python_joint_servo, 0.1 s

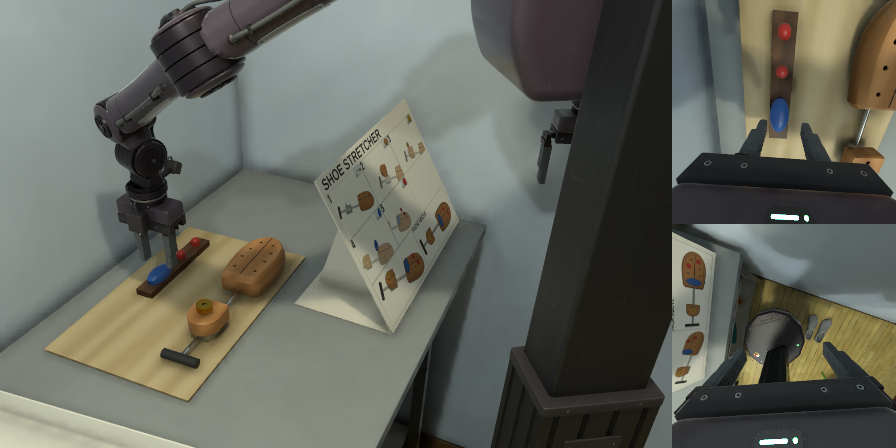R joints -32 -4 -3 129 -37 -99 47, 274 -153 220, 0 -1 -100, -17 -99 1, 110. L joints 9 58 -25 46 -58 -12 -160, 322 602 69, 0 -1 -100, -52 -85 1, 48. Torso joints 945. Camera -671 420 734, 84 -12 -52, -13 -99 2
right.servo_j([-0.557, -0.073, -0.060, 2.250, -0.650, -1.731, 0.828])
right.gripper.move(0.110)
left.servo_j([0.152, 1.019, -0.442, 0.799, -1.012, -0.210, -2.784])
left.gripper.move(0.048)
torso.move(0.945)

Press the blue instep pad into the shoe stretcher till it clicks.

right.servo_j([-0.562, -0.071, -0.061, 2.254, -0.651, -1.728, 0.830])
left.servo_j([0.197, 0.993, -0.454, 0.736, -1.000, -0.220, -2.793])
